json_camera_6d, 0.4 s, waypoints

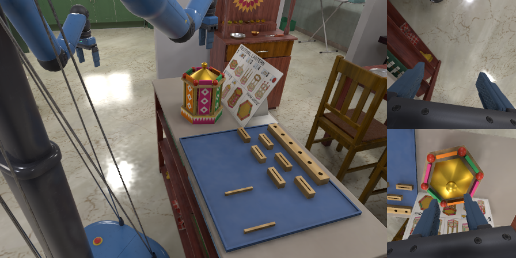R 54 -378 1180, -3 82 58, -56 -49 67, 44. L -515 -332 1306, -3 82 57, -87 -30 38, 94. Base. Camera 1535, 3 -82 -57
{"right": {"position": [0.054, -0.378, 1.180], "rotation": [-0.829, 0.304, -0.468, -0.558, -0.491, 0.669], "gripper": 0.044}, "left": {"position": [-0.515, -0.332, 1.306], "rotation": [-0.485, 0.491, -0.724, -0.874, -0.299, 0.383], "gripper": 0.094}, "base": [0.000, 0.000, 0.000]}

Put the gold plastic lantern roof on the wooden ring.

{"done": true}
